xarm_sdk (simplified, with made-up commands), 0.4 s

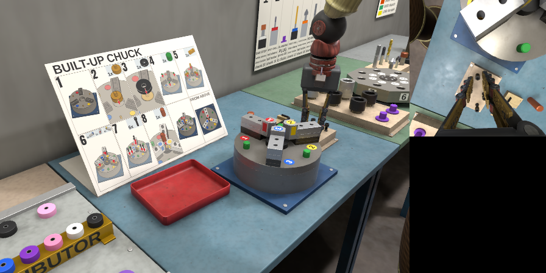R 498 59 65, 0 0 -100, 74 68 0, 24. Camera -93 780 507, 75 -47 -47, -53 -85 1
arm.set_servo_cartesian([497.6, 58.6, 64.6, -179.8, -0.1, 132.7])
arm.set_gripper_position(153)

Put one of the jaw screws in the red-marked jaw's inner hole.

arm.set_servo_cartesian([497.6, 58.7, 64.6, -179.9, -0.1, 132.7])
arm.set_gripper_position(0)
